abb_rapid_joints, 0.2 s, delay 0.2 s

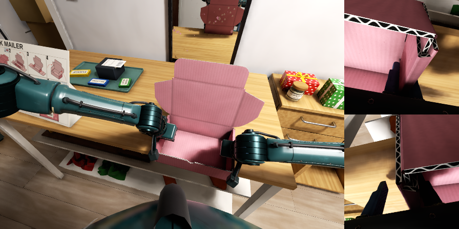R joints 63 51 -94 127 31 -88 96, 410 -218 826, 47 -21 -86, 28 96 -8, 52. L joints 89 22 -115 103 53 -58 80, 482 31 829, 43 -13 -89, 30 95 0, 9. Torso joints 382. Base. Head 0 45. Camera 109 0 1312, 71 0 -70, 0 -100 0
T_ROB_R: MoveAbsJ [63.1,51.5,-93.8,126.8,31.1,-88.4,96.2], vmax, fine, tool0;
T_ROB_R: g_MoveTo 52.5;
T_ROB_L: MoveAbsJ [88.5,21.8,-114.9,103.4,53.2,-57.7,80.2], vmax, fine, tool0;
T_ROB_L: g_MoveTo 9.3;
Set_torso [381.6];
Set_base [0.0,0.0,0.0];
Set_head [0.1,44.9];

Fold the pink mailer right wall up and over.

T_ROB_R: MoveAbsJ [63.6,50.2,-92.1,126.6,33.9,-89.4,96.0], vmax, fine, tool0;
T_ROB_R: g_MoveTo 46.1;
T_ROB_L: MoveAbsJ [88.6,23.1,-115.1,103.5,53.9,-56.1,78.3], vmax, fine, tool0;
T_ROB_L: g_MoveTo 5.1;
Set_torso [380.5];
Set_base [0.0,0.1,0.0];
Set_head [0.3,44.8];
